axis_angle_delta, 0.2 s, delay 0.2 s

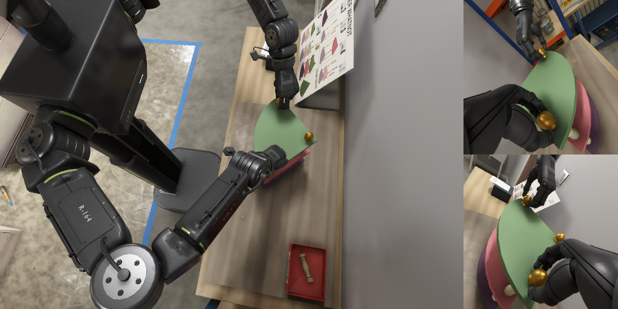R 508 -87 264, -1 -1 -100, 62 78 -2, 27, tips 10 19 105, 20 57 105, 5 60 105, -8 33 49, -18 34 44. L 517 127 264, -1 2 -100, -38 92 2, 27, tips 14 -20 104, 20 -60 106, 6 -58 105, -8 -34 49, -18 -33 44. Base. Camera 491 -308 941, -14 32 -94, 98 17 -8

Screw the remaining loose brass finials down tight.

right position: 0.4 -0.1 0.2; rotation: 0.01 -0.01 1.00 49.9; gripper: 3.2; thumb: 0.2 -0.2 0.0; index: 0.0 0.4 0.0; middle: 0.0 0.1 0.0; ring: 0.0 0.0 0.4; little: 0.0 -0.1 0.3
left position: -0.2 -0.2 0.1; rotation: -0.01 -0.01 1.00 50.2; gripper: 3.4; thumb: -0.1 0.0 0.0; index: 0.0 -0.3 0.0; middle: 0.0 -0.5 0.0; ring: 0.0 0.0 0.6; little: 0.1 0.0 0.6
base: 0.0 0.0 0.0
